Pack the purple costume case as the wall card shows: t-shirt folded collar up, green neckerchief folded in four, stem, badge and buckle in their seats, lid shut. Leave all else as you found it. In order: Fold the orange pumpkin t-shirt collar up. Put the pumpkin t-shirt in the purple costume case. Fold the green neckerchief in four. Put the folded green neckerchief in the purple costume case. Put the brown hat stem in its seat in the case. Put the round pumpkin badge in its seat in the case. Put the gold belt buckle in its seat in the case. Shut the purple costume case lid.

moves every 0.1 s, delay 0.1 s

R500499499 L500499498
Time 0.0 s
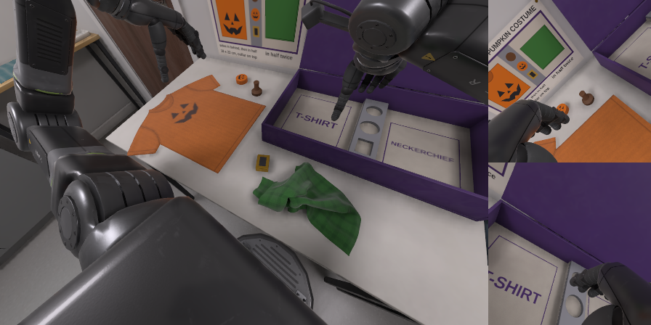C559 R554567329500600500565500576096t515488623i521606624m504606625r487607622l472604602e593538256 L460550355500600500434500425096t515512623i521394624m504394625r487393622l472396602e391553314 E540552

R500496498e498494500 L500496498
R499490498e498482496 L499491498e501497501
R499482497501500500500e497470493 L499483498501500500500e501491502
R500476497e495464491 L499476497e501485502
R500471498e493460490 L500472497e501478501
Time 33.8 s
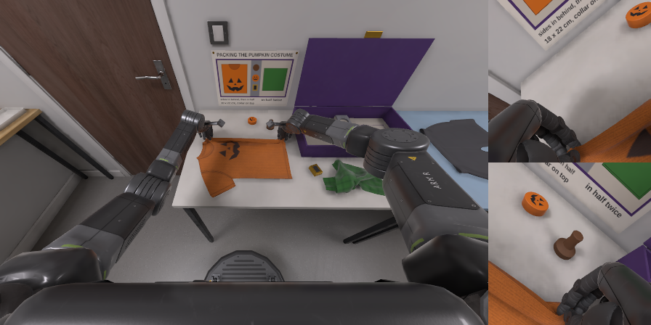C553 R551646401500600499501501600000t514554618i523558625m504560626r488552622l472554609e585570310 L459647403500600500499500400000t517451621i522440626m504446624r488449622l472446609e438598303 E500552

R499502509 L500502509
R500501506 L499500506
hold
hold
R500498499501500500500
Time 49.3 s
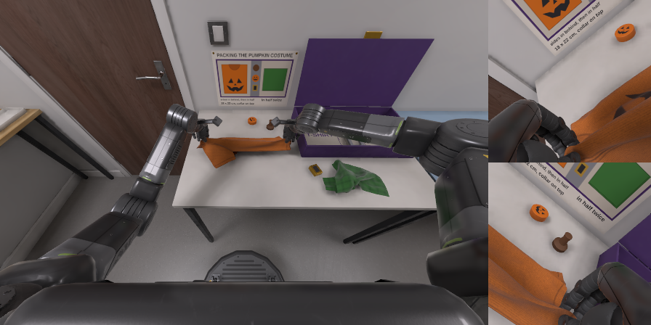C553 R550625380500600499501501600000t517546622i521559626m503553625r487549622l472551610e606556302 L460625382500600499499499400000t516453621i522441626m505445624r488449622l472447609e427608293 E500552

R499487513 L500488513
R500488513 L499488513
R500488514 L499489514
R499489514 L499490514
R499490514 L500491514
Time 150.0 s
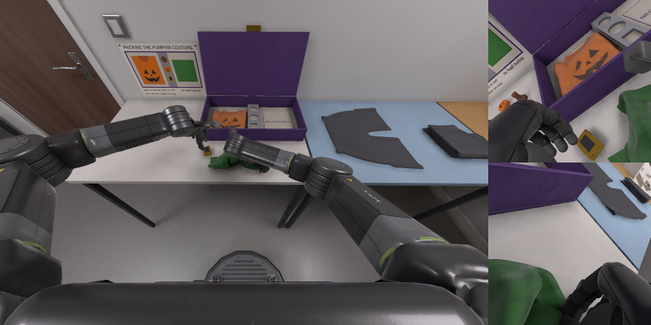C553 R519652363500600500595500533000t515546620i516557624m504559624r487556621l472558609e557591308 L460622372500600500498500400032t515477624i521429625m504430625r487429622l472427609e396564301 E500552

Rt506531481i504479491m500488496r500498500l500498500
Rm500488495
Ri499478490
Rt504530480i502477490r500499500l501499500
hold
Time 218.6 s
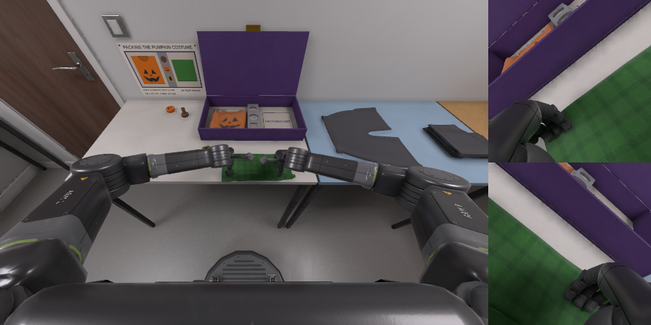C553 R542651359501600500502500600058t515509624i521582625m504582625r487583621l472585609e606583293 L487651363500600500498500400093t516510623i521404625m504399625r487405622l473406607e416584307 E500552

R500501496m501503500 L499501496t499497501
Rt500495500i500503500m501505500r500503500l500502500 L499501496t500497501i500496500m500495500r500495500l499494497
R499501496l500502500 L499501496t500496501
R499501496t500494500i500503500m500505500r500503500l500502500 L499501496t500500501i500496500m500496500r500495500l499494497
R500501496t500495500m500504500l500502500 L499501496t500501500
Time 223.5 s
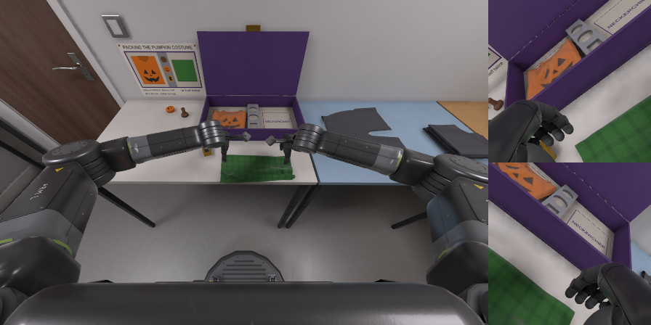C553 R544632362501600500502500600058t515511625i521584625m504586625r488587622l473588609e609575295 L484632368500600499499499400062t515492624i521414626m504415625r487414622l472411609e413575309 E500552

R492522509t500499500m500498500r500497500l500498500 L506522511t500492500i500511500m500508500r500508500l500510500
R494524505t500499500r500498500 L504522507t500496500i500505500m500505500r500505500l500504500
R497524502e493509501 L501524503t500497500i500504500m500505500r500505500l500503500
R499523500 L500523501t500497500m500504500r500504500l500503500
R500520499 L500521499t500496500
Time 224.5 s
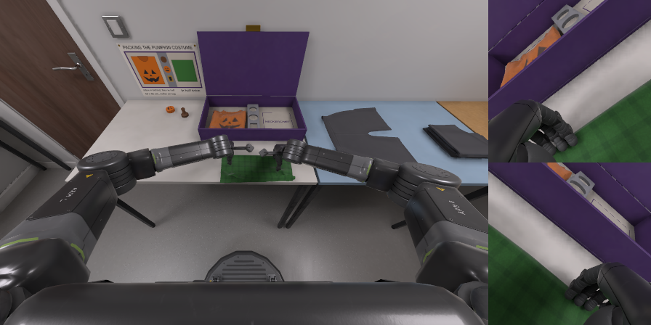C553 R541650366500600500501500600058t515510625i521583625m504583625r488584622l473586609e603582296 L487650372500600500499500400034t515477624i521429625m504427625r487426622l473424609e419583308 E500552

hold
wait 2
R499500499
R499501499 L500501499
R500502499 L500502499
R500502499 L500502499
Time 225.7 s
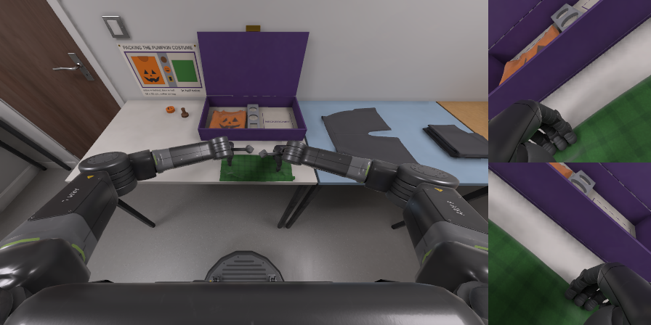C553 R541651367500600500501500600058t515510625i521583625m504583625r488584622l473586609e603583296 L486652373500600500499500400037t515479624i521427625m504427625r487426622l473424609e420584308 E500552

R500502496m500501501 L500502496
R500502493 L500502493
R500502491i500501500 L500502491t500501500
R500502489 L499502489
R500502488m501498500 L499502488
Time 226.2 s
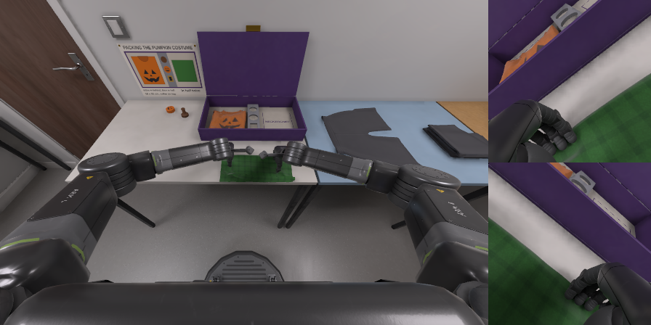C553 R541651365500600501501499600059t515511625i521583625m504585625r488584622l473586609e604584295 L487652371500600500499500400037t515479624i521426625m504427625r487426622l473424609e418584308 E500552

R500502487 L499502487t500502500
R500502487t500499499 L500502487
R500502486m500498500 L499502486
R500502486 L499502486t500502501
R500501486t500499500 L499502486i500501501
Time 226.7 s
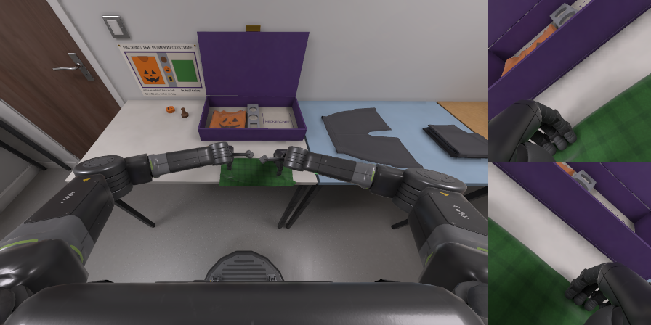C553 R541651359500600501501499600059t515510624i521584625m505584625r488584622l473586609e606584292 L486652365500600500499500400038t515479624i521426625m504427625r487426622l473424609e416585306 E500552

R500502487t500500501i500499500 L500502486
R500502487 L500503487i500502500
R500502487m499498501 L499503487
R501502488 L499502488
R501502490 L499502489
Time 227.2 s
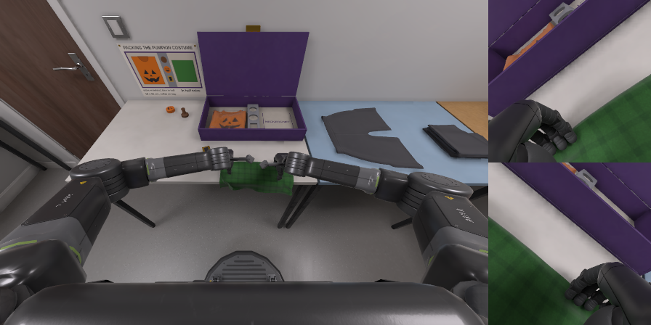C553 R541651354500600501501499600057t515511625i521583625m504583625r488584622l473586609e608585290 L486651360500600500499500400038t515479625i521427626m504427625r487426622l473424609e414586305 E500552

R500502493t500499500
Lt500502500
Li501502499
hold
Rm501498500
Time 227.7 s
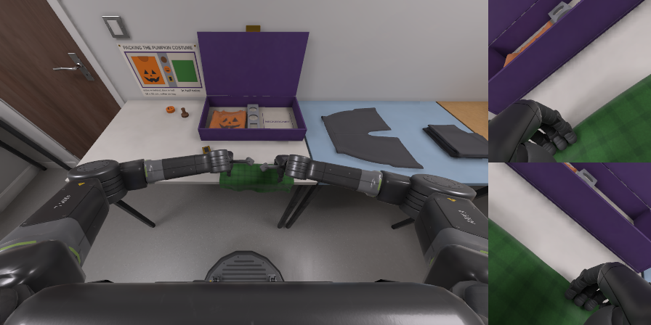C553 R541651353500600501501499600058t515510625i521583625m503583626r488584622l473586609e609585290 L486651359500600500499500400037t515480625i521428625m504427625r487426622l473424609e414587304 E500552

Li500499500
Li499498501
Rm500499500
Lm500500501
Lt500502500
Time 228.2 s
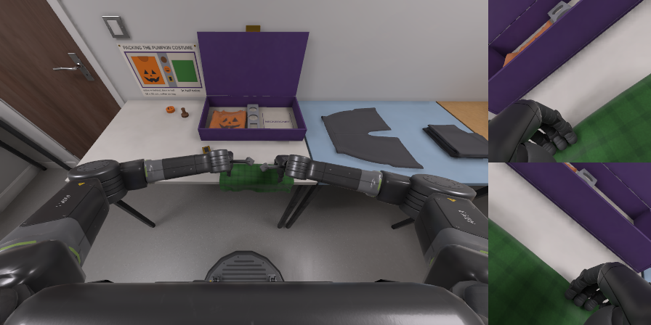C553 R541651353500600501501499600058t515510625i521583625m504583625r488584622l473586609e609585290 L486651358500600500499500400038t515480625i521428625m504427625r487426622l473424609e413587304 E500552

hold
Li500498500
hold
Ri500501500m500500501
hold
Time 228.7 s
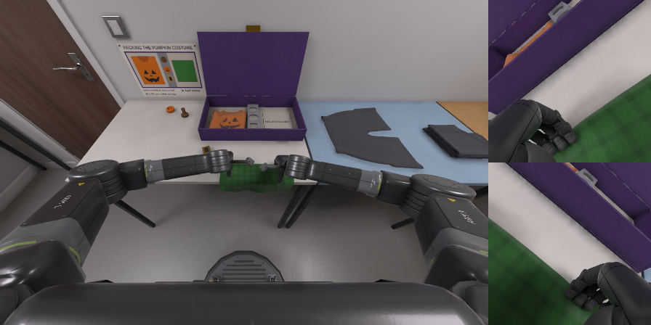C553 R541651353500600501501499600058t515510625i521583625m504583625r488584622l473586609e609585290 L486651359500600500499500400039t515481624i521427625m504427625r487426622l473424609e413587304 E500552

Lt500500499
hold
Lt500499500
hold
Lt500498501i500501500m500501500r500504500l500503500
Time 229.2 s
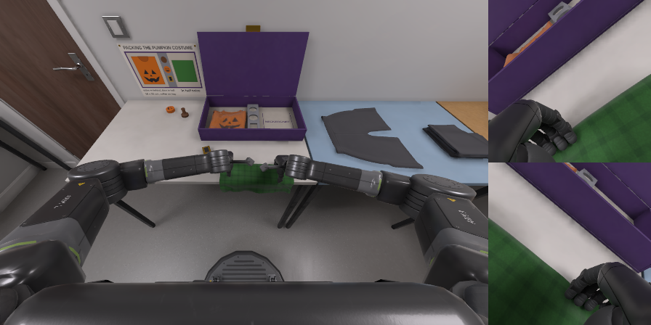C553 R541651353500600501501499600058t515510625i521584625m504583625r488584622l473586609e609585290 L486651359500600500499500400039t515481624i521427625m504427625r487426622l473424609e413587304 E500552

Lt500493499i500504499m500503499r500507500l500507500
Lt501493499i500505499
Lt501495499r500504500l500505500
Lt500499500i500501500
L500502498t500501501m500501501
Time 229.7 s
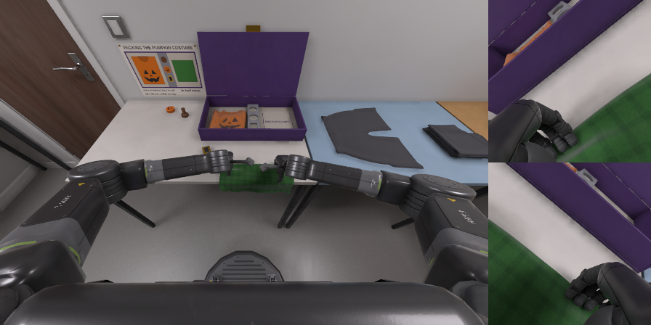C553 R541651353500600501501499600058t515510625i521584625m504583625r488584622l473586609e609585290 L486652358500600500499500400029t515475623i521431625m504430624r487434622l472432610e413587304 E500552

Lt500502501r500501500l500501500
Lr500502500l500501500
Lt500501500i500501500m500501500l500502500
Li500501501
Lm500501500r500501500
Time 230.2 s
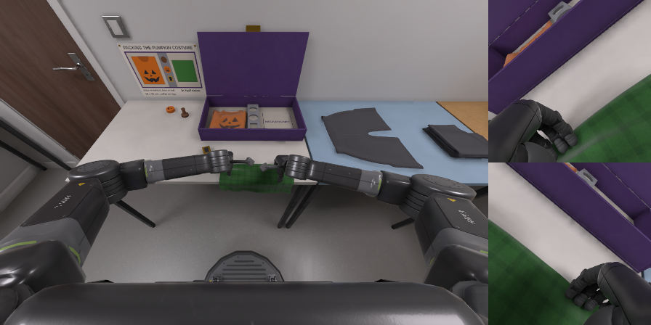C553 R541651353500600501501499600058t515510625i521584625m504583625r488584622l473586609e609585290 L486652358500600500499500400029t515475624i521431625m504431625r487436622l472434610e414587304 E500552

hold
L499502498m500501500r500501500l500501500
Rm501500500
Li500501500m500501500
Rm500501500
hold
Lr500501500
R500501499i500499500m500500501 L500502499
R500501501 L500502500
R500501503 L500502502l500501500
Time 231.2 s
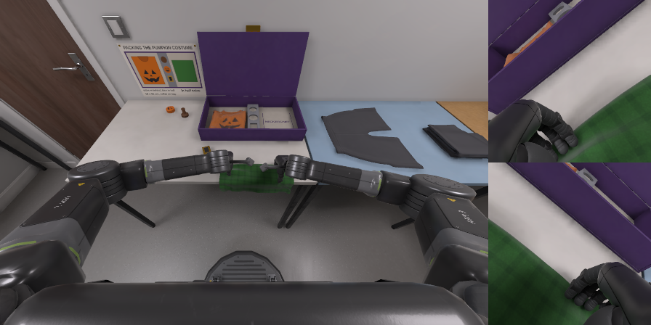C553 R541651353500600501501499600059t515510625i521584625m504583625r488584622l473586609e609585290 L486652359500600500499500400028t515476624i521432625m504432625r487438622l472435610e414587304 E500552

R500501505 L499502504
R500501507m500502501 L499502506
R500501510t500501500i500501500m500503501 L499501508
R500501511 L500501510
R500501512m500503501 L499501512
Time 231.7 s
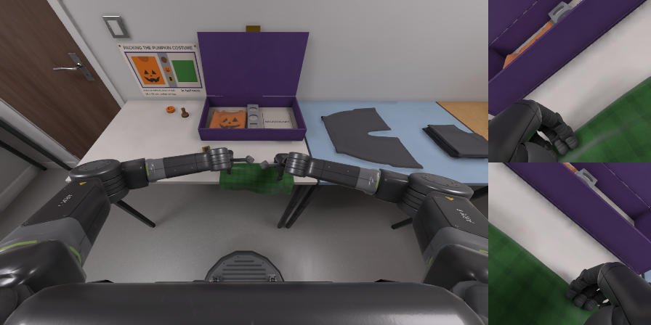C553 R541651356500600500501500600058t515509625i521583625m504582625r488584622l473586609e607585292 L486652362500600500499500400028t515476624i521434625m504433625r487438622l472436610e415586305 E500552

R500501513m500504501 L499501513
R500501514t500502500 L499501513500500500500
R500501514 L500501512
R500501514m500504501 L500501512
R500501514 L499501513
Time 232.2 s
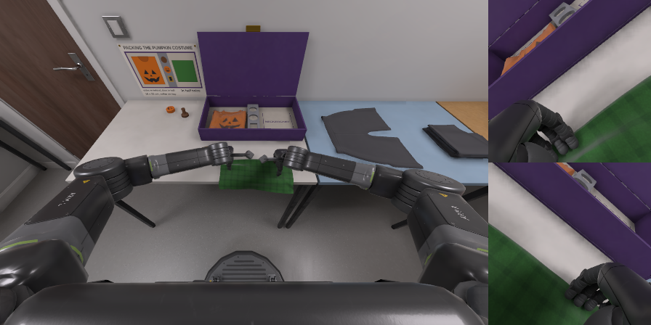C553 R541651362500600500501500600057t515511625i521583625m504582625r488584622l473586609e605585294 L487652367500600500499500400028t515476624i521435625m504433625r487438622l472436610e417586307 E500552

R500501514 L499501513
R500501514m500504500 L500501513
R500501513 L500501512
R500501513 L499501512
R500501513t501500499m500503501 L499501512
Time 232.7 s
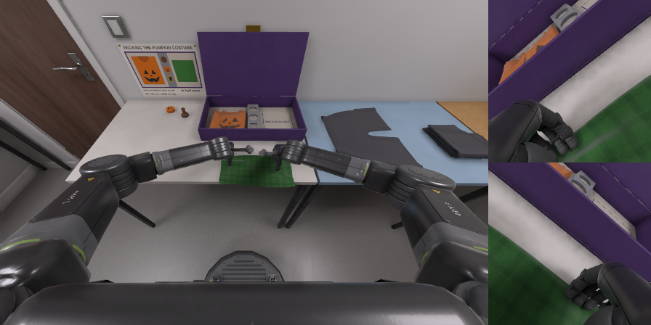C553 R541651369500600500501500600058t515511625i521583625m504584625r488584622l473586609e601585296 L487652374500600500499500400028t515476624i521435625m504433625r487438622l472436610e420585308 E500552

R500501512 L499501511
R500501511 L500501510
R501500510t500499500m500502501 L500501508
R500501508 L499501507
R500501506 L499501506
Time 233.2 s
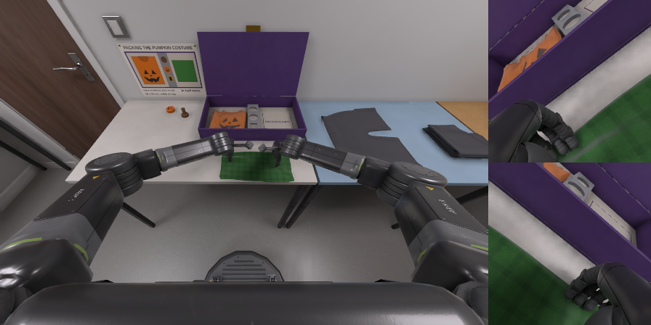C553 R541651374500600500501500600058t515511624i521583625m504584625r488584622l473586609e599584298 L487652378500600500499500400028t515476624i521435625m504433625r487438622l472436610e423585309 E500552

R500501504 L499501504
R500501502 L500501502
R500501501
Rm500502501
hold
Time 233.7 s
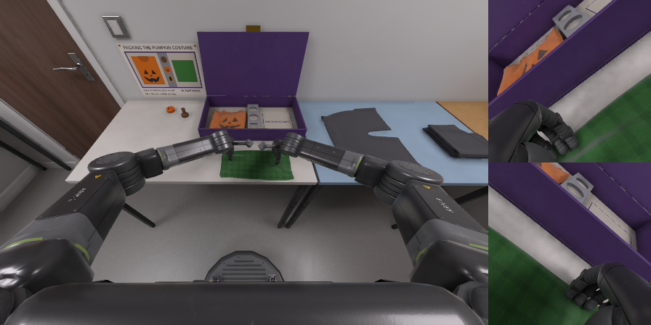C553 R541651376500600500501500600058t515510624i521583625m504584625r488584622l473586609e598584299 L487652380500600500499500400028t515476624i521435625m504433625r487438622l472436610e424585309 E500552

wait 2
R500492499 L499492499r500499500l500499500
R500483499 L499483499500501500500i500497500m500499500r500496500l500496500
R500474500500499500500m500501500 L500474500500502500500t500505500i500493500m500494500r500489500l500489500
R500471498500497500500t500501501i500499500m500497499r500499500l500499500 L501471498500504500500t500502500i500496500m500496500r500492500l500491500
R499473496500492500500 L501472493500509500500t500506500i500492500m500492500r500490500l501490500
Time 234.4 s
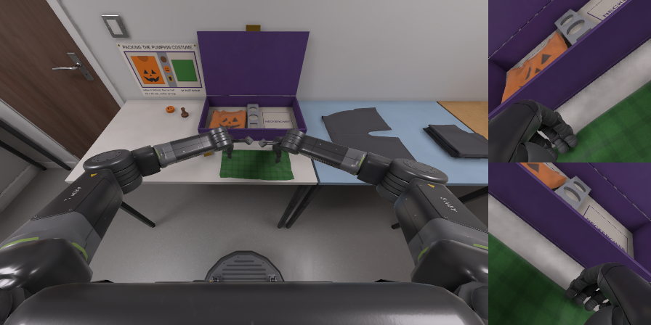C553 R541645376500600500500500600059t515510624i521583625m504585626r488584622l473586609e600581298 L487645380500600500497500400034t515478624i521429625m504429625r487430622l472428610e421582309 E500552

R498476495500487500500t500502500i500498500r500498500l500499500 L501475489500513500500t500502500i500497500m500497500r500496500l501496500
R498479493500485500500t500504500r500499500 L503479483500516500500t500505500i500495500m500495500r500494500l500495500
R497482491500484500500t500508499i500496500m500499500r500499500l500499500 L504482479500516500500t500503500i500498500m500498500r500498500l500498499e482488497
R497485490500484500500t500502500i500498500r500499500 L505485476500516500500t500504500i500496500m500496500r500496500l500496499e483489497
R496487489499484500500t499498500m500498500l500499500 L506487475500516500500i500498500m500498500
